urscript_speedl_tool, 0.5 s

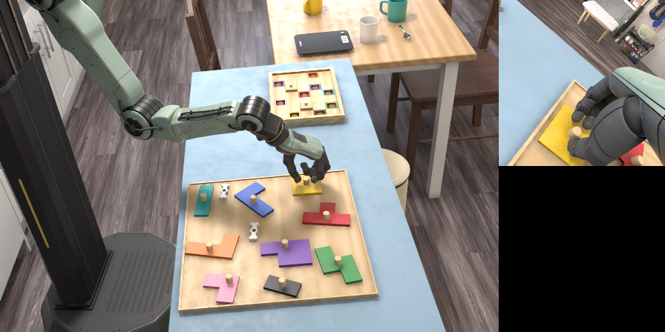R 61 1003 1228, 0 100 0, 99 0 12, 22, tips 19 35 148, 31 76 150, 8 77 149, -13 49 80. Base. Camera 1848, -5 61 79, 100 9 0

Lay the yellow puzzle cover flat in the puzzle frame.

speedl(in_tool([0.000, 0.001, 0.015, 0.00, 0.00, 0.00]), a=5)
rq_move(219)
set_thumb([-0.001, 0.009, 0.000])
set_index([0.000, -0.010, 0.000])
set_middle([0.000, -0.008, 0.000])
set_ring([0.000, 0.000, 0.000])
set_base([0.000, 0.000, 0.000])
